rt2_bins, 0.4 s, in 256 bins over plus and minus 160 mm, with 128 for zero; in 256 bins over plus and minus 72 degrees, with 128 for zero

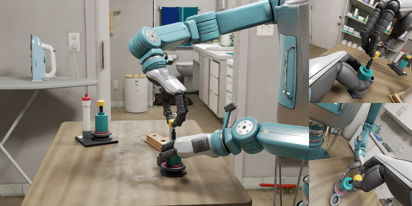R 445 112 861, -2 -1 -100, -64 76 1, 17, tips 16 29 124, 20 61 125, 5 61 125. L 445 116 777, 45 -77 -46, -86 -50 0, 36, tips 16 -19 125, 21 -70 126, 4 -70 126. Base. Camera 417 1245 1136, 7 -98 -20, -100 -7 0

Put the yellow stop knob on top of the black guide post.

0 128 128 125 128 128 128 250 128 128 128 128 128 128 128 128 128 128 128 122 128 128 128 204 129 115 124 127 136 125 128 131 126 128 128 128
